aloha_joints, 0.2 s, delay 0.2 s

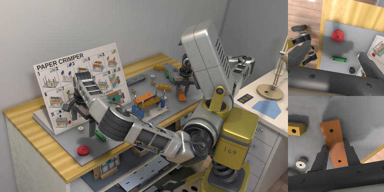R joints 86 100 -91 121 -92 85 -102, 293 -432 30, 0 0 -100, -83 -55 0, 36. L joints 128 38 -124 88 -61 83 -72, 486 222 169, 0 0 -100, 93 -36 0, 110. Torso joints 326. Base. Camera -96 1053 1016, 31 -77 -56, -89 -44 10
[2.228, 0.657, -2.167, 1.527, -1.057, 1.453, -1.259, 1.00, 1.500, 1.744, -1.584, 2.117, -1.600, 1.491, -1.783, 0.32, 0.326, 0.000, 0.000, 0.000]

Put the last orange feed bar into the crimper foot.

[2.227, 0.657, -2.167, 1.527, -1.057, 1.453, -1.259, 1.00, 1.566, 1.679, -1.442, 2.167, -1.499, 1.667, -1.552, 0.23, 0.326, 0.000, 0.000, 0.000]
